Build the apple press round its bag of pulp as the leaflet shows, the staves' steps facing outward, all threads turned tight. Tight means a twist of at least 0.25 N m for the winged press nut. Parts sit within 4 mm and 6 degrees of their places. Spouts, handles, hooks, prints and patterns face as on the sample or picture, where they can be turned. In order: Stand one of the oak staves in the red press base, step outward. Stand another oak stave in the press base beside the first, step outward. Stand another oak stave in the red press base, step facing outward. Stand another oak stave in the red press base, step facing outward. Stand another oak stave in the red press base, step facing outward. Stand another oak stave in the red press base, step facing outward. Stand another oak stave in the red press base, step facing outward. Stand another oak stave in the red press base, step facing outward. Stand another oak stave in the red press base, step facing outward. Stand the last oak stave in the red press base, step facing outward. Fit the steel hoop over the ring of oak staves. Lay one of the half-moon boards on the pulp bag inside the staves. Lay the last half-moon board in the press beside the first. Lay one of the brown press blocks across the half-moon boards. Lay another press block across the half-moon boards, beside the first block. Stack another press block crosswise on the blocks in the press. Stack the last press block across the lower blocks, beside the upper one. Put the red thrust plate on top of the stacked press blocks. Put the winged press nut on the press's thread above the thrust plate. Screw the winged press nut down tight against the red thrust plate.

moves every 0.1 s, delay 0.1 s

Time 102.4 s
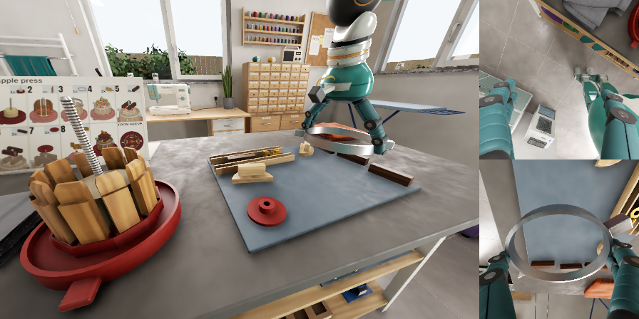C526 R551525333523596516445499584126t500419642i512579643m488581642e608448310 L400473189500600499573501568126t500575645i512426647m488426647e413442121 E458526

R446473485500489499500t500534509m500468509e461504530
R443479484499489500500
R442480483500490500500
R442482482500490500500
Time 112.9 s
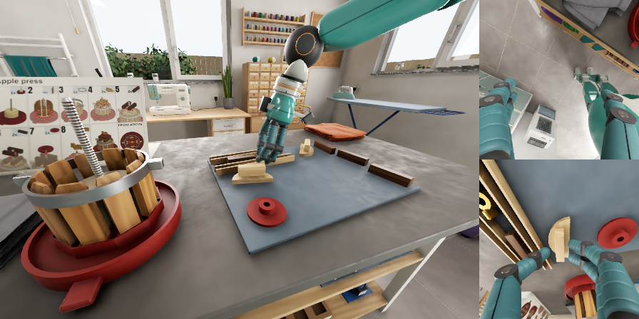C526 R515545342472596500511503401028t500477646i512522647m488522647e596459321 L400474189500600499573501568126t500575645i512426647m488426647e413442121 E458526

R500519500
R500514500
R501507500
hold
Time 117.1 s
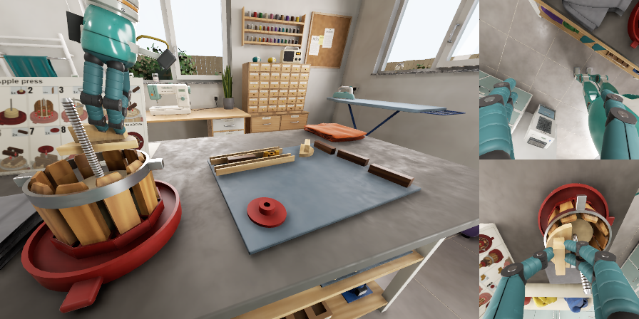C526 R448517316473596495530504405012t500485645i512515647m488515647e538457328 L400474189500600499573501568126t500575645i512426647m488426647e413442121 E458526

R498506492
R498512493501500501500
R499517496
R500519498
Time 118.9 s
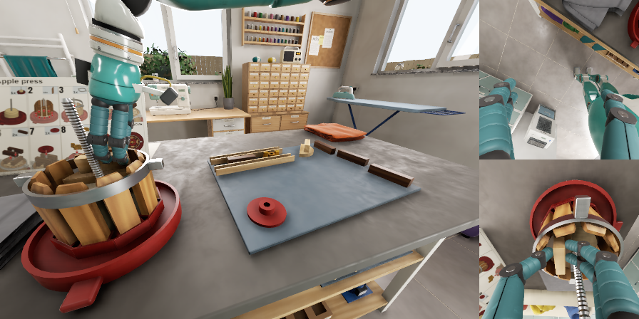C526 R447530313471596496530505405018t500482646i512518647m488517647e537463328 L400474189500600499573501568126t500575645i512426647m488426647e413442121 E458526

hold
Rt500499499
Rt500499499
R500499500
R500494500t500499500
R501488501
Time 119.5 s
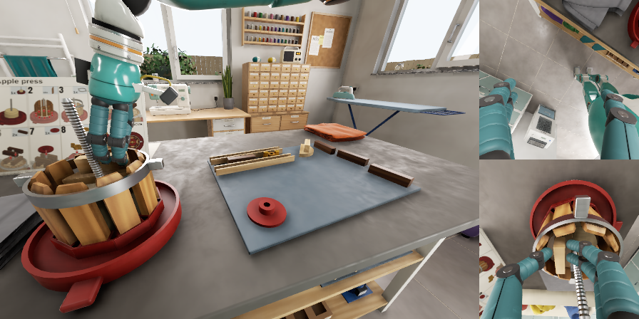C526 R447529313471596496530505405021t500481645i512519647m488519647e537462328 L400474189500600499573501568126t500575645i512426647m488426647e413442121 E458526

R505483503
R512482507500501500500
R525488515500506500500
R537497522500512500500
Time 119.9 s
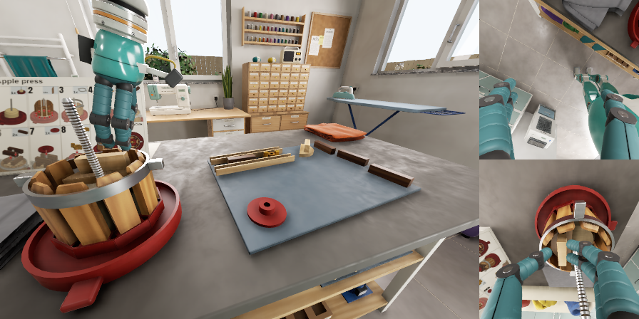C526 R453522316471596497526505404022t500480645i512519647m488519647e543459329 L400474189500600499573500568126t500575645i512426647m488426647e413442121 E458526

R546503527499520500500e546493504
R548505528499526500500
R549506529500530500500
R548507528500531499500
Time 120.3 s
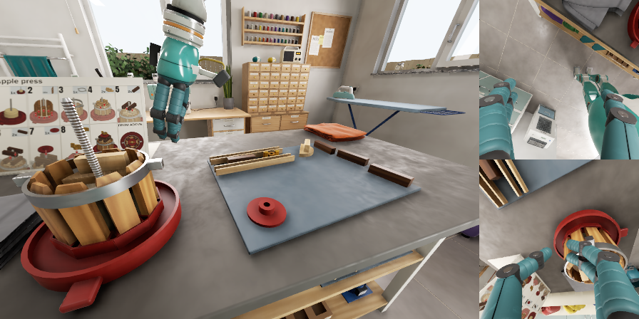C526 R473524328472596507490505401022t500480645i512519647m488519647e563457330 L400474189500600499573500568126t500575645i512426647m488426647e413442121 E458526

R548507528499532499500
R548507529499532500500
R548507529500532500500e533495491
R547507529500532499500e530494490
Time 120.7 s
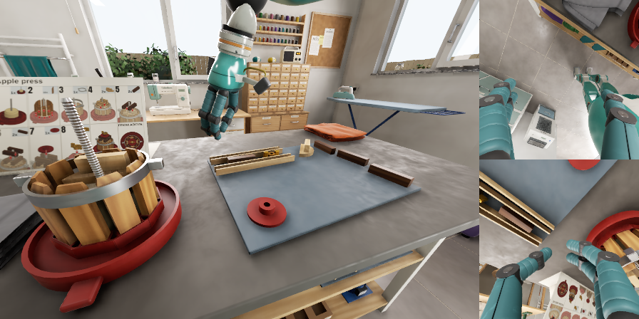C526 R494527341478596519446504416022t500480645i512519647m488519647e579455327 L400474189500600499573501568126t500575645i512426647m488426647e413442121 E458526

R547506528499532500500e529495489
R548506529500532500500
R548508529500531499500
R547507530500532500500
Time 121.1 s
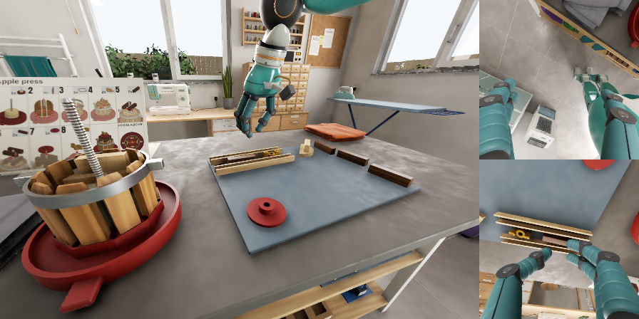C526 R517530355491596527410504456022t500480645i512519647m488519647e591454322 L400474189500600499573501568126t500575645i512426647m488426647e413442121 E458526

R547507529499532500500
R547507529499531500500
R547506529500532500500
R547507529500531500500
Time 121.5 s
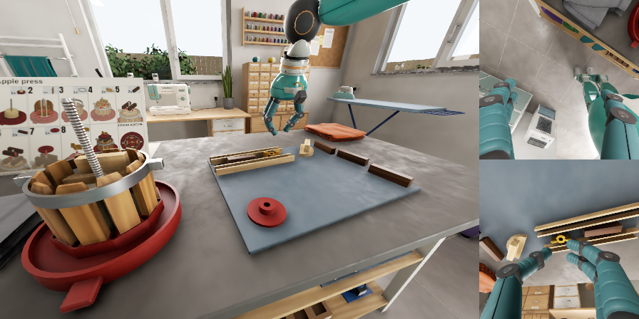C526 R535533366502596527400503496022t500480645i512519647m488519647e598454319 L400474189500600499573501568126t500575645i512426647m488426647e413442121 E458526

R548508530500529500500
R547509529500526500500
R543511526500519500500
R535513521500511500500
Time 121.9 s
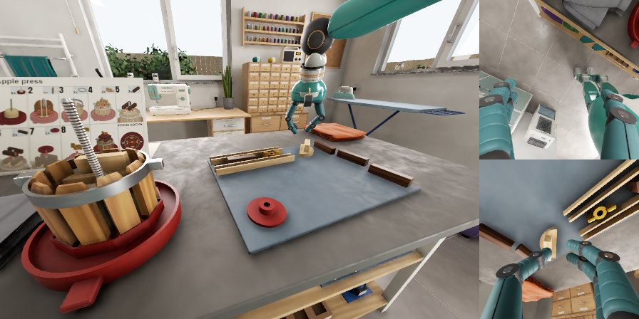C526 R556537379512596524406503533022t500480645i512519647m488519647e600455317 L400474189500600499573501568126t500575645i512426647m488426647e413442121 E458526

R521513513501504499500e499501501
R508512505501501499500
R501507502
R500503500500500500500
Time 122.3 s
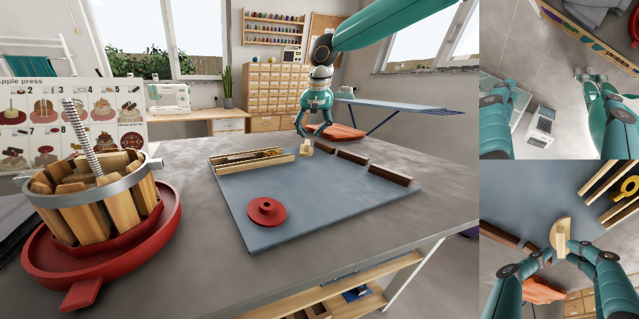C526 R561541382514596524407504537022t500480645i512519647m488519647e600455318 L400474189500600499573501568126t500575645i512426647m488426647e413442121 E458526

hold
hold
R499505500t500497501i500503500m500503500
R499510501500501500500
R499517501
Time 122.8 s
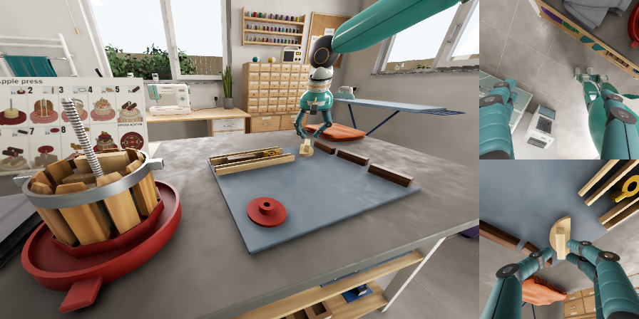C526 R561543382514596524407504537024t500479645i512520647m488520647e599456319 L400474189500600499573501568126t500575645i512426647m488426647e413442121 E458526

R500521501500501500500
R500519500t500499500
R500513500
hold
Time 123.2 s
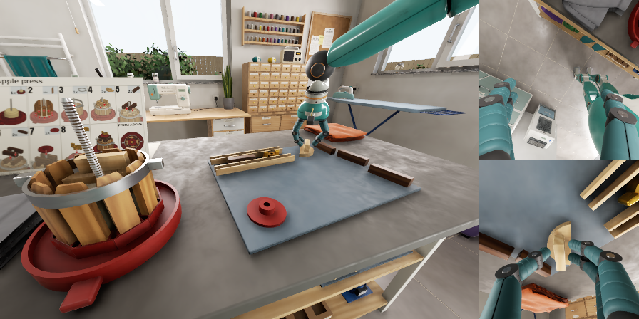C526 R561551382514596524408504538027t500477646i512522647m488522647e597459320 L400474189500600499573501568126t500575645i512426647m488426647e413442121 E458526

R500502500
hold
hold
Rt500509500i500490500m500491500
Rt500503499i500497499m500498499
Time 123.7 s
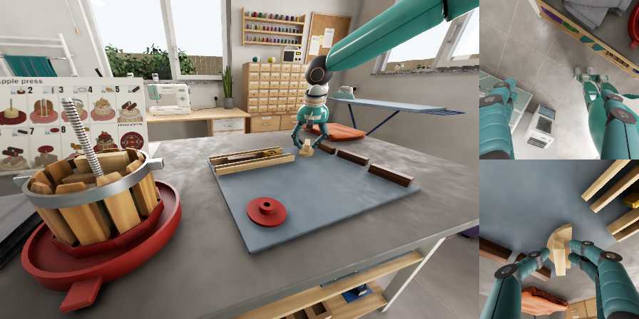C526 R561552382514596524408504538026t500478646i512521647m488521647e597460320 L400474189500600499573501568126t500575645i512426647m488426647e413442121 E458526

Rt500509497i500492498m500493498
Rt500506500i500494500m500494500
Rt500504500i500496500m500496500
Rt500501500i500498500m500499500
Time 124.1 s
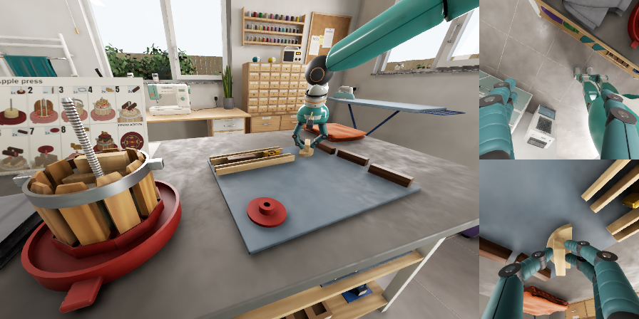C526 R561552382514596524408504538015t500484646i512516647m488516647e597459320 L400474189500600499573501568126t500575645i512426647m488426647e413442121 E458526

Rt500509496i500493497m500494497
Rt500516492i500488494m500489495
Rt500517492i500487494m500488495
Rt500518492i500485494m500486495
hold
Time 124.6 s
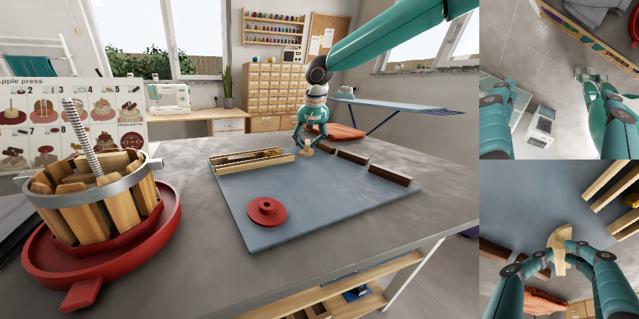C526 R561552382514596524408504538013t500485644i512515646m488515646e597460320 L400474189500600499573501568126t500575645i512426647m488426647e413442121 E458526

hold
R500494500
R500486500
R500472500
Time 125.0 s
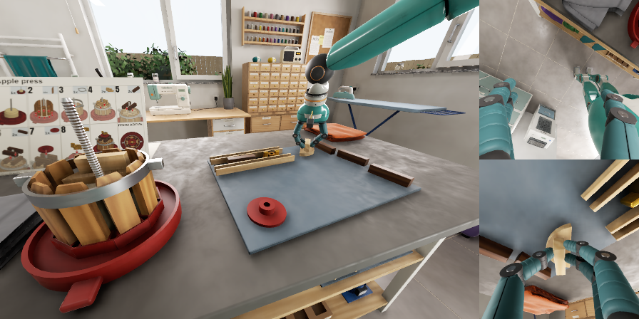C526 R561549382514596524408504538012t500485645i512515646m488515646e598458320 L400474189500600499573501568126t500575645i512426647m488426647e413442121 E458526

R499460499500501500500
R496449497500503500500
R490445493500504500500
R479447485500506500500
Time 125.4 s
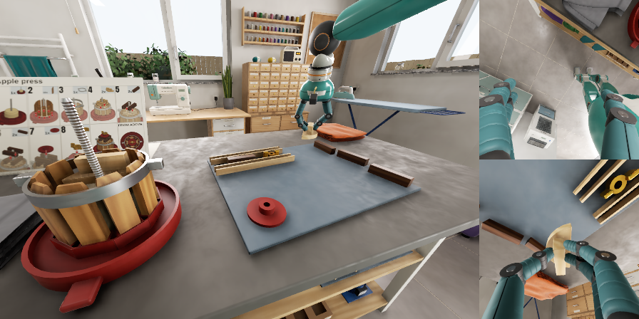C526 R559529381514596524409503542012t500485645i512515646m488515646e601453316 L400474189500600499573501568126t500575645i512426647m488426647e413442121 E458526

R470454478500508500500
R462465473499509500500
R456475469499509500500e481494510
R453482466500509500500e476494512
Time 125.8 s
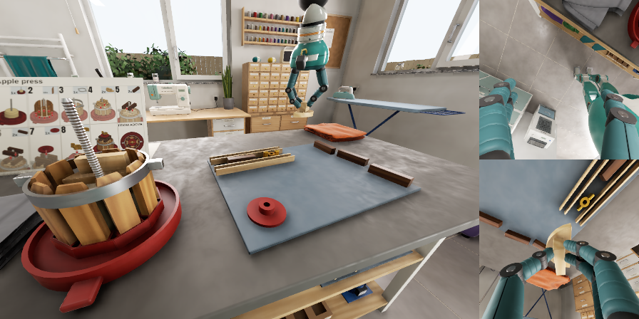C526 R544513370517596522415503553012t500485645i512515646m488515646e597450318 L400474189500600499573501568126t500575645i512426647m488426647e413442121 E458526

R451484465500509500500
R452486465499509500500
R452485465499509500500
R452485465500509500500
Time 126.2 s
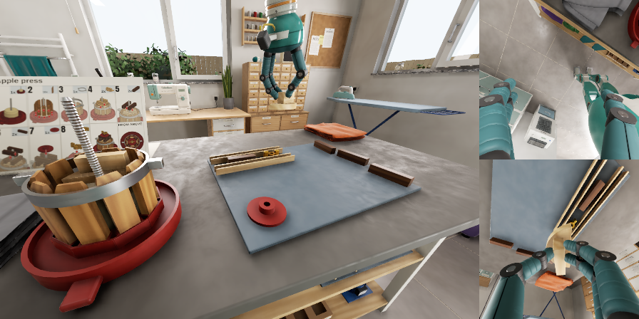C526 R523506354520596519423503563012t500485645i512515646m488515646e583448324 L400474189500600499573501568126t500575645i512426647m488426647e413442121 E458526

R451485465500509500500e457494510
R451486465500509500500e454492507
R452486465500509500500e452492504
R452486465499509500500e450493501
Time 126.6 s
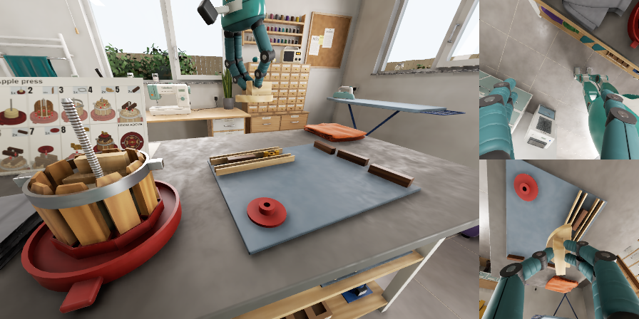C526 R502500339523596517432503573012t500485645i512515646m488515646e563446327 L400474189500600499573501568126t500575645i512426647m488426647e413442121 E458526

R452485466499509501500e450485495
R451485465500509500500e449479489
R452485465500509500500e449478484
R452485465500509501500e450483482
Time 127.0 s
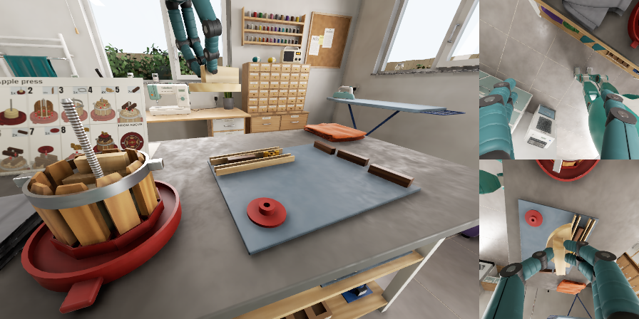C526 R481494324525596513442504582012t500485645i512515646m488515646e541438323 L400474189500600499573501568126t500575645i512426647m488426647e413442121 E458526

R453485465500508501500e452482477
R452487465500508500500e450485473
R452485465500509500500e450491470
R452489465499509500500e450499468
